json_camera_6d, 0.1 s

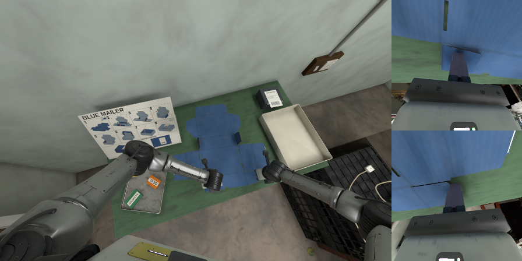R 353 242 840, 0 36 93, 99 -13 5, 0. L 75 276 818, 0 36 93, 99 -13 5, 0. Base. Head 13 69. Camera 883, 0 -36 -93
{"right": {"position": [0.353, 0.242, 0.840], "rotation": [-0.141, -0.923, 0.359, 0.990, -0.131, 0.051], "gripper": 0.000}, "left": {"position": [0.075, 0.276, 0.818], "rotation": [-0.138, -0.923, 0.358, 0.990, -0.128, 0.053], "gripper": 0.000}, "base": [0.000, 0.000, 0.000], "head": [0.230, 1.200]}

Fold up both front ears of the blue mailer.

{"right": {"position": [0.350, 0.241, 0.839], "rotation": [-0.141, -0.922, 0.359, 0.990, -0.131, 0.053], "gripper": 0.000}, "left": {"position": [0.074, 0.277, 0.823], "rotation": [-0.138, -0.924, 0.358, 0.990, -0.128, 0.051], "gripper": 0.000}, "base": [0.000, 0.000, 0.000], "head": [0.230, 1.200]}
